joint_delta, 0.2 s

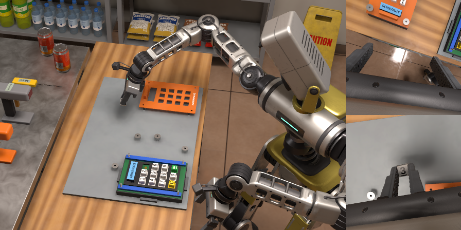R joints 48 103 -57 99 -98 63 42, 366 -593 107, 30 -24 -92, -62 -78 1, 19. L joints 108 30 -94 88 -83 72 -160, 540 65 234, 33 -27 -90, -64 -77 0, 110. Torso joints 412. Base. Camera 1147 654 1472, -45 -55 -70, -79 61 3

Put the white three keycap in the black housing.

R495443549585429580650481 B500500500
